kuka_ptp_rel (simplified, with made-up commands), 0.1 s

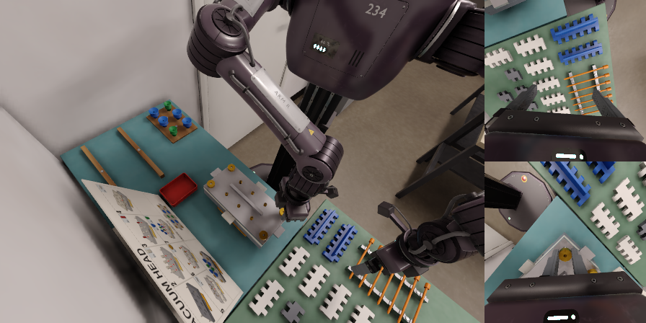R joints 87 -6 -116 83 -64 0 -127, 388 85 120, 0 0 -100, 80 61 0, 24. L joints 109 67 -131 113 -66 -2 -172, 401 331 182, 0 0 -100, -82 57 0, 110. Torso joints 874. Base. Camera 690 57 740, -51 -23 -83, -53 84 9

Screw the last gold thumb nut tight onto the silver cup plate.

R: PTP_REL {A1 -0.21, A2 -0.10, A3 -0.17, A4 -0.19, A5 0.16, A6 -0.10, A7 -0.07}
R: GRIP(0.3)
